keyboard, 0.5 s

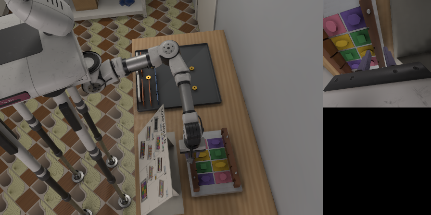R 55 1233 576, 1 100 0, -100 1 -8, 36. Base. Camera 1336, -6 82 57, 100 7 0

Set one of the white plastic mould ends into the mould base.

> r6
